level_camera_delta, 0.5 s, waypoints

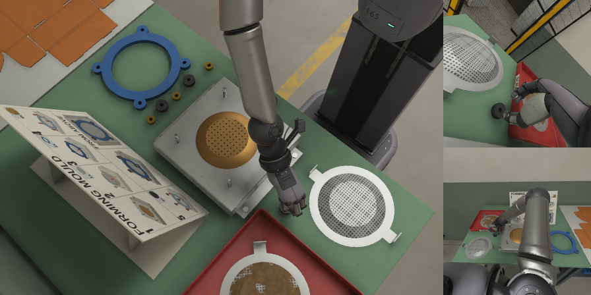R 120 929 271, 2 100 -9, 46 -9 -89, 27, tips 13 19 104, 20 59 105, 6 59 105, -8 34 55. Base. Camera 991, -3 92 39, 100 3 0

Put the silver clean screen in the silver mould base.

R565515587510462504500t500500500i499500500m500500500r500500500 B500500500
